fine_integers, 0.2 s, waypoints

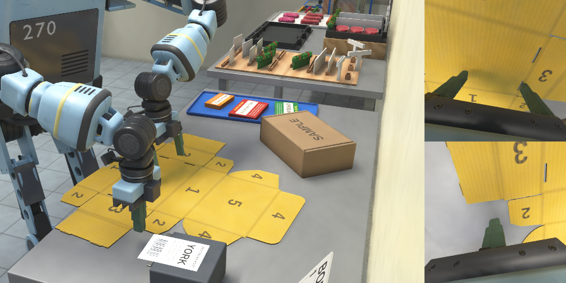R 606 -156 40, -1 0 -100, -31 95 0, 0. L 439 82 40, 15 8 -98, -26 96 4, 110. Base. Camera 1293 -691 659, -60 67 -44, 73 68 2
60615,-15581,4048,4944,-30943,-12,0,43930,8189,4029,-3886,29511,954,11000,0,0,0

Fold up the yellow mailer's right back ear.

60545,-15615,2081,4945,-30975,16,25,43952,8088,2083,-3876,29489,910,11000,-3,3,0
